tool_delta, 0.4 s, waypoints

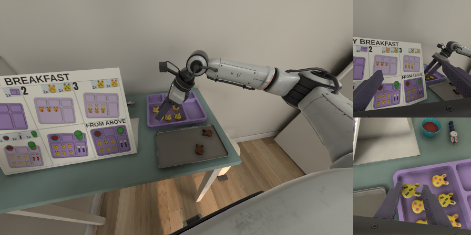R -73 353 380, -53 85 6, 13 1 99, 43. L -367 158 54, 41 6 91, 86 -34 -37, 128. Base. Head -20 45. Camera 1262, 0 71 71, 100 0 0

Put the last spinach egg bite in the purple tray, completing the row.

R514509517503500494499 L500500500498500500500 B500500500
